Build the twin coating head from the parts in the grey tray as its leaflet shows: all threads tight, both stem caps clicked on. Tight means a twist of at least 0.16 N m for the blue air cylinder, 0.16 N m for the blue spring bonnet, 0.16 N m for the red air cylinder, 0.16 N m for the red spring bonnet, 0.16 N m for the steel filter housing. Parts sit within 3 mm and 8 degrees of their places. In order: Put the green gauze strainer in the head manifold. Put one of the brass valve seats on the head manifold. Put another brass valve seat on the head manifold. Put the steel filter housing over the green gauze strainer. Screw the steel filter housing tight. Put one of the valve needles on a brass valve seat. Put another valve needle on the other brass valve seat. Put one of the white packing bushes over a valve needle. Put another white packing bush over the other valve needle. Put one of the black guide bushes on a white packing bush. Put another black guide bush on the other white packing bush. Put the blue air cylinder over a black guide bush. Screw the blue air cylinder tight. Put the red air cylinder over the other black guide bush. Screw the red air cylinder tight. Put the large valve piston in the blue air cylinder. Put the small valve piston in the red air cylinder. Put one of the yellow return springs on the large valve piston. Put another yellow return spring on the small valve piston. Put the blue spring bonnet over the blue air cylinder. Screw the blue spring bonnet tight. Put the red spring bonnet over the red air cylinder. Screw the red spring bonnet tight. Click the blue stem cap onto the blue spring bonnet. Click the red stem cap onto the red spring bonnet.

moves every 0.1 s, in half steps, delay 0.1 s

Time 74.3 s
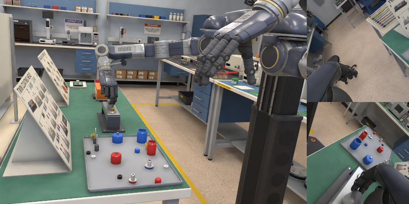C515 R458586566500600500543500410023t515527624i524564626m506565625r490541563l479539557e517525604 L538521388500600500597500526096t515512623i521394624m504394625r487393622l472396602e623518378

R502498500500538500500i498491497m500494497l501501498e531502525
R502500502500566500500m500494498r500500497l500500498
R502498502500590500500r500501497l500500498e578506552
R502498502500602502500
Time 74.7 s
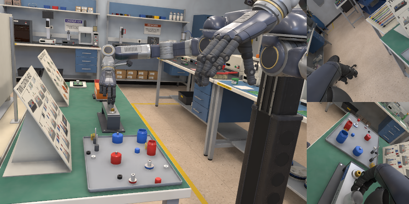C515 R458586566500600500507500400022t514527624i524564625m506564625r490540560l479540554e523526609 L538521388500600500597500526096t515512623i521394624m504394625r487393622l472396602e622518378

R502500500500606502500t503514497r500501497l500501498e585488544
R502498500498596500500e560462532
R502498500498582500500e534440521
R500500502500574500500r500501499l500501499
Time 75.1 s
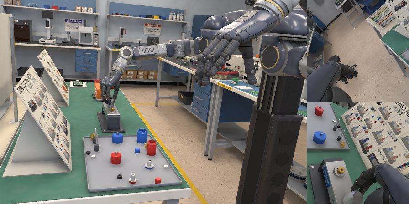C515 R458586566500600500439500421022t514527624i524564625m506564625r490541557l478541552e540522619 L538521388500600500596500526096t515512623i521394624m504394625r487393622l472396602e622518378

R502500502500566500500
R502500500500556500500e489420494
R502500500500550500500e475418484
R502500502500548500500
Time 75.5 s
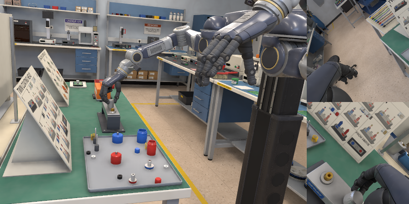C515 R458586566500600500410500457022t514527624i524564625m506564625r490542556l478541551e541507619 L538521388500600500597500526096t515512623i521394624m504394625r487393622l472396602e622518378

R504500499500552500500
R504500499500562500500
R502500502500570500500
R502500502500578500500t505514496r499501499e461546486
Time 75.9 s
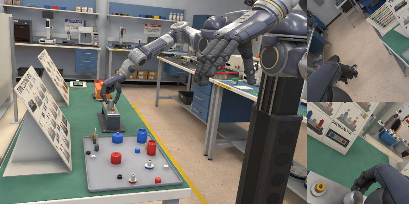C515 R458586566500600500400500497022t513528624i524564625m506564625r490542556l478541551e537503617 L538521388500600500597500526096t515512623i521394624m504394625r487393622l472396602e622518378

R502500502500592500500
R500500500500602500500e420540459
R500500500500608500500
R502500500500608500500e416534435
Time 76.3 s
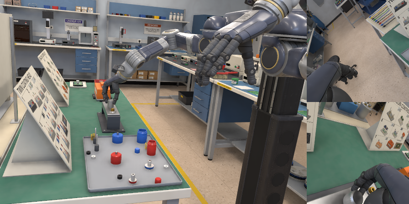C515 R458586566500600500421500562022t515527624i524564625m506564625r490543556l478542551e526512612 L538521388500600500597500526096t515512623i521394624m504394625r487393622l472396602e622518378

R502500500500608498500
R502500500500608498500e433534430
R502500500502608498500e440498433
R502500500500598498500e444466435
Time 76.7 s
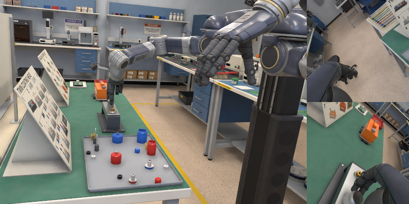C515 R458586566499600500490500599022t515527624i524564625m506564625r490543556l478542551e511519599 L538521388500600500597500526096t515512623i521394624m504394625r487393622l472396602e622518378

R502500500500578498500e461462450
R502498500498554498500t502509498i499495499m500497499e476472468
R502498500498530498500t500501500i500499500m500499500e488480480
Rt500499500i500501500m500501500
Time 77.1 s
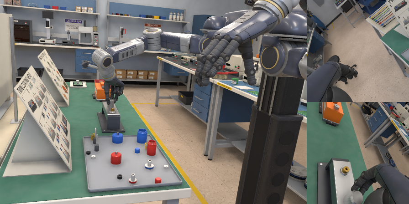C515 R458586566499600500540500592023t515527624i524564626m505564625r490543556l478542551e503513589 L538521388500600500597500526096t515512623i521394624m504394625r487393622l472396602e622518378

Rt500497500i500502500m500502500e494488491
R502500500500496500500t501497500i500503500m500503500
Rt501494500i500507500m500507500r500499501l500499501
R502500502498488500500t500497500m500507500r500499502l500499504
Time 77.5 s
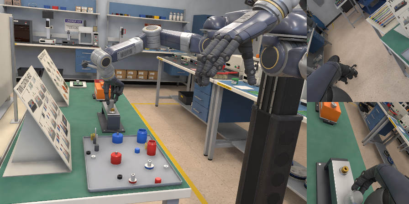C515 R458586565500600501540500592029t515524624i524567626m505567626r490543556l478541551e502510587 L538521388500600500597500526096t515512623i521394624m504394625r487393622l472396602e622518378

R502500502498470500500t500498500m501504500r500498506l500499503
R502498502500446500500r500499504l501499505e513476518
R503498504500418500500r501497504l501499504
R502498502500402500500r501498503l501499504
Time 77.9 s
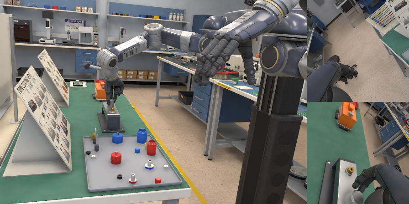C515 R458586565500600500511500599037t515521624i524573626m506573626r490541561l478540556e504507590 L538521388500600500597500526096t515512623i521394624m504394625r487393622l472396602e622518378

R502500502500396500500r500499503
R502500502500394500500e556466555
R502500500500396500500l500500501
R502498500498396500500r500501501e572468555
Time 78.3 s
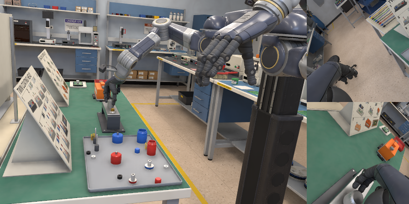C515 R458586566500600500437500577037t515521624i524573626m506573626r490539564l479539559e513500601 L538521388500600500597500526096t515512623i521394624m504394625r487393622l472396602e623518378

R502498502498398500500r500501501
R502498502498404502500r500501501
R502498502498420502500e556496531
R500498502498434500500r500500501e538496518
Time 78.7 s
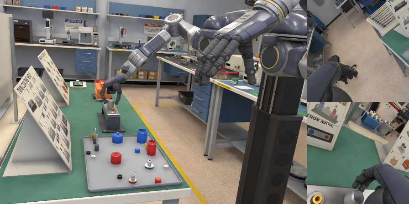C515 R459586565500600501401500514037t515521624i524573626m506573626r490540565l478539560e529495611 L538521388500600500597500526096t515512623i521394624m504394625r487393622l472396602e622518378

R498500502498440500500e526492512
R498498502498446500500e517494507
R500498502498454500500e514504508
R500498502500458502500
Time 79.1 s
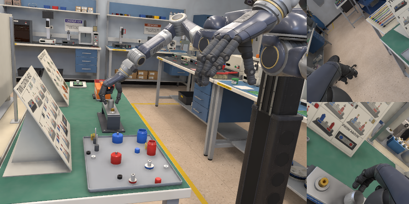C515 R458586565501600500404501472037t515521624i524573626m506573626r490540566l478539560e535493614 L538521388500600500597500526096t515512623i521394624m504394625r487393622l472396602e622518378

R502498502500458502500e524556522
R502500500500458500500e529590527
R502500500500448500500e528618524
R500498500500434500500e517632507
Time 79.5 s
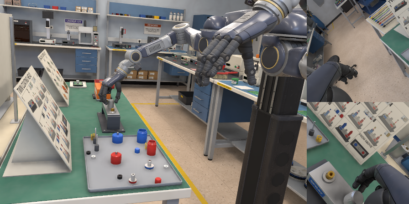C515 R458586566500600500417500444037t515521624i524573626m506573626r490540566l478539560e540504619 L538521388500600500597500526096t515512623i521394624m504394625r487393622l472396602e622518378

R502498502500426500500e494616489
R502500502500414500500
R502502500500400500500
R502500500500394502500e413504456
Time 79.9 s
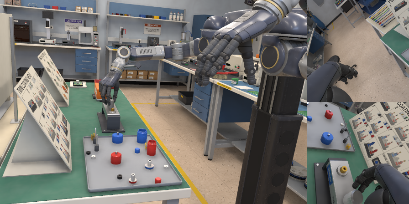C515 R458586566500600500463500407037t515521624i524573626m506573626r490540566l478539560e539527617 L538521388500600500597500526096t515512623i521394624m504394625r487393622l472396602e622518378

R502498500500394502500
R502496500502412500500
R502498500502434500500e436478456
R502498502502462500500
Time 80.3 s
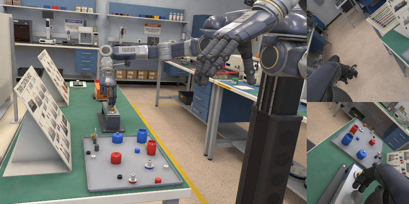C515 R458586565500600499532499405037t515521624i524573626m506573626r490540566l478539560e521528607 L537521388500600500597500526096t515512623i521394624m504394625r487393622l472396602e622518378

R502498502502486500500
hold
hold
Rt500503500i500496500m500497500
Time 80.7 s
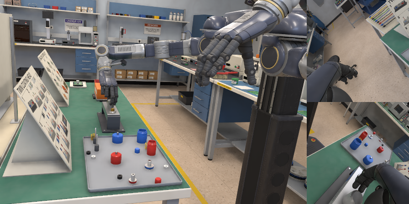C515 R458586566500600500543500410037t515521624i524573626m506573626r490540566l478539560e517525604 L538521388500600500597500526096t515512623i521394624m504394625r487393622l472396602e622518378

Rt500505500i500493500m500494500
Rt500505500i500493500
Rt500504500i500493500m500494500
Rt500504500i500493500m500494500
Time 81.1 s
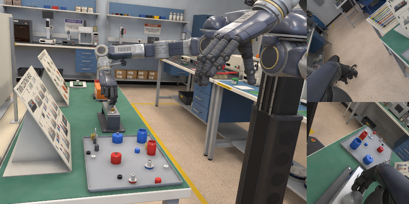C515 R458586565500600500543500410027t515525624i524566626m506567626r490540566l478539560e516525604 L538521388500600500597500526096t515512623i521394624m504394625r487393622l472396602e622518378

Rt500499500i499498499m500494500
Rt500502500i499496499m500499500
Rt501508498i499494498m500497498r500500499l501500499
Rt501514497i499491498m500495497r500500497l501500497
Rt501516496i498490497m499493497
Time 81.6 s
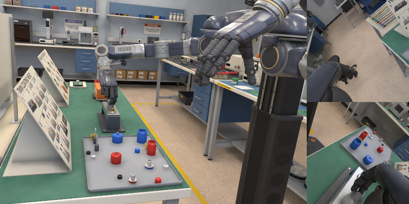C515 R458586565500600500543500410024t515525625i524564626m507564626r490540566l479539560e516525604 L538521388500600500597500526096t515512623i521394624m504394625r487393622l472396602e622518378

Rr500500497l501500497
R502498502500518500500r500500497l501500497
R502498502500540500500t502514496r500500497e533500527
R500498502500568502500r500500497l500500498
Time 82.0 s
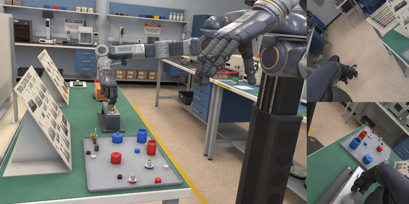C515 R458586565500600500538500408022t514527624i524563626m506563625r490540562l479539556e518525605 L538521388500600500597500526096t515512623i521394624m504394625r487393622l472396602e622518378

R500498502500592502500r500500497l500500498e580506553
R502498502500604500500
R502498502500606500500r500501498l500501498e580482543
R502498500498596502500e565460534
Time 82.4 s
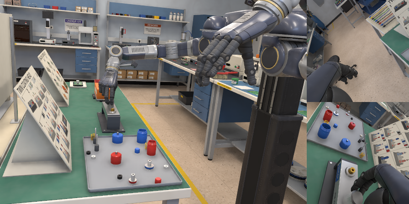C515 R458586566500600501477501403022t514527624i524563626m506564625r491539558l479539553e533526615 L538521388500600500597500526096t515512623i521394624m504394625r487393622l472396602e622518378

R502498502500580502500e536442520
R502500502500570500500r499501499l500501499
R502500502500564500500e498422500
R504500501500558500500e491428495
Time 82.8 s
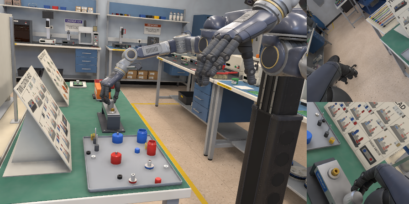C515 R458586566500600500424501435022t514527624i524563626m506563625r490541557l479540552e542515620 L538521388500600500597500526096t515512623i521394624m504394625r487393622l472396602e622518378

R504500501500554500500r500502499l500501500e491466495
R504500501500554500500
R504500501502560500500
R504500499502568500500
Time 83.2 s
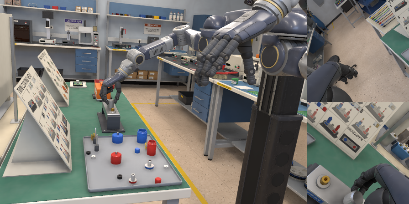C515 R458586566500600499404500472022t514527624i524563626m506564625r490542556l478542551e541506619 L537521388500600500597500526096t515512623i521394624m504394625r487393622l472396602e622517378

R502500500502574500500
R502498502502586500500e450546478
R502498502502598500500e426540462
R502500500502606500500
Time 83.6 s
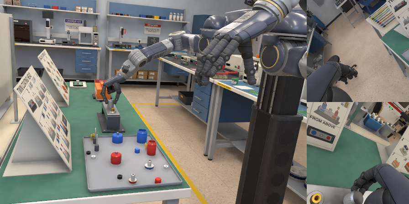C515 R458586566500600499404500527022t514527624i524564626m506564625r490543556l478542551e534514617 L538521388500600500597500526096t515512623i521394624m504394625r487393622l472396602e622518378

R502498500502608500500e412538438
R502498500502608500500
R502500500502608498500e425522430
R504500499502608498500e429488429
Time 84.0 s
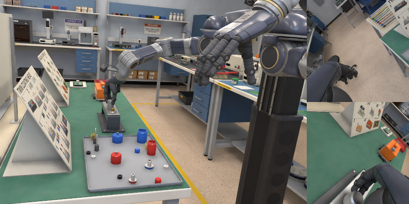C515 R458586566499600499452500588022t514527624i524563626m506564625r490543556l478542551e517523605 L538521388500600500597500526096t515512623i521394624m504394625r487393622l472396602e622518378

R504500499502606498500e436458432
R504498499502588498500e449454442
R502498500500566498500e466464457
R502498500500538498500e479466471
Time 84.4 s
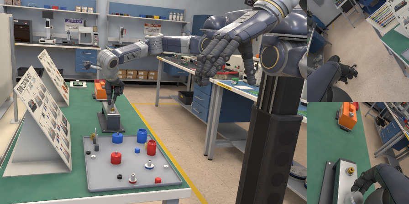C515 R458586566499600501524500597022t514527624i524563626m506563625r490543556l478542551e505517592 L538521388500600500597500526096t515512623i521394624m504394625r487393622l472396602e622518378

R502498500500514498500e488458480
Re491454481
Re493454481
R502498500498502500500t502508499i499495499m500496499e493466483
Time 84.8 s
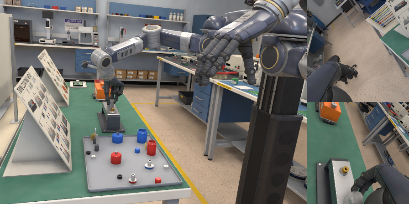C515 R458586566500600501540500591022t514527624i524563626m506564625r490543556l478542551e502508587 L538521388500600500597500526096t515512623i521394624m504394625r487393622l472396602e622518378

R502498500498504500500t500501500i500499500m500499500e496484490
Rt500499500i500501500m500501500
R502500500500498500500t500497500i500502500m500502500
R502500500500496500500t500496499i500503499m500504499
